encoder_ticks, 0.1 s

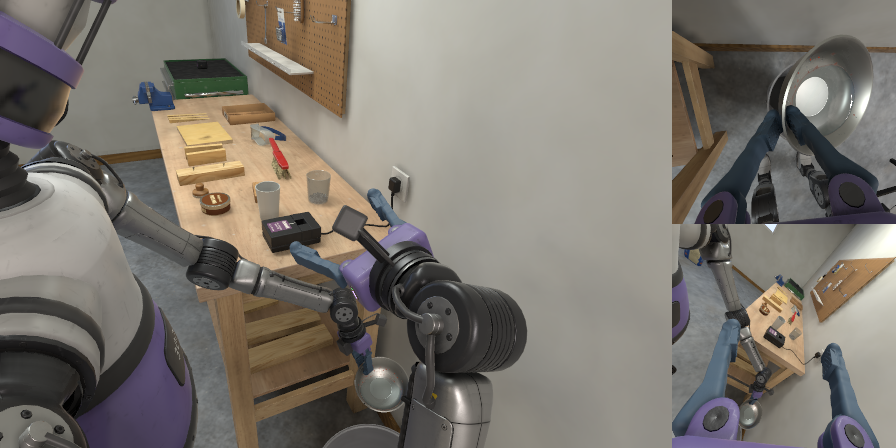R joints 43 34 -11 121 -64 73 -49, 383 -109 1293, -5 99 -13, 91 9 40, 100. L joints 39 4 -43 38 38 -51 -147, 596 119 674, 26 -22 -94, 20 -94 28, 4. Torso joints 312. Camera 197 -474 1550, 38 76 -52, 91 -42 4
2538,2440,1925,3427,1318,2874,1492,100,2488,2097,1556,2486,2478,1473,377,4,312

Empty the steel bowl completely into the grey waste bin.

2537,2440,1925,3427,1318,2874,1492,100,2498,2090,1520,2499,2421,1469,398,0,312
